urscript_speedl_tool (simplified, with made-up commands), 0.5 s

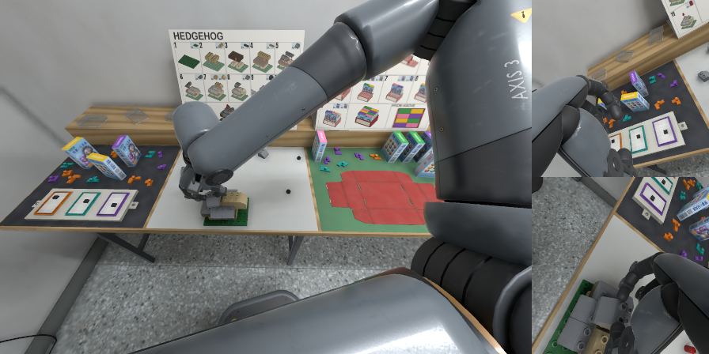R -142 398 260, 35 93 5, -92 34 18, 14, tips 17 24 108, 26 66 109, 6 45 64, -14 42 57. L -459 189 167, 1 100 1, 26 1 -97, 22, tips 18 -20 107, 26 -73 109, 6 -44 75, -13 -40 67. Head -14 51. Camera 493, 0 77 63, 100 0 0

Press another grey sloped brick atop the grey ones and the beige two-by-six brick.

right: speedl(in_tool([0.003, 0.005, 0.022, 0.00, 0.00, 0.00]), a=5)
right: rq_move(255)
right: set_thumb([0.000, 0.000, 0.000])
right: set_index([0.000, 0.000, 0.000])
right: set_middle([0.000, 0.000, 0.000])
right: set_ring([0.000, 0.000, 0.000])
left: speedl(in_tool([0.000, 0.000, 0.000, 0.00, 0.00, 0.00]), a=5)
left: rq_move(195)
left: set_thumb([0.000, 0.000, 0.000])
left: set_index([0.000, 0.000, 0.000])
left: set_middle([0.000, 0.000, 0.000])
left: set_ring([0.000, 0.000, 0.000])
set_head([0.00, 0.00])
